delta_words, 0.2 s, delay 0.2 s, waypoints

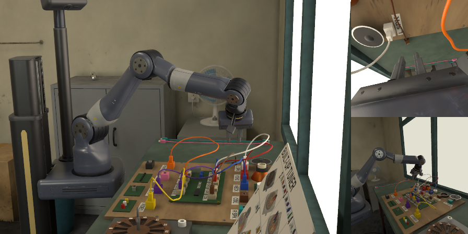R 196 421 1534, 3 83 55, -100 3 1, 24. Base. Camera 1317, 0 22 98, 100 2 0

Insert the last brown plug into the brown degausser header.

R right 7 down 61 away 23 tipaway 1 cw 1 tipleft 2 B500500500
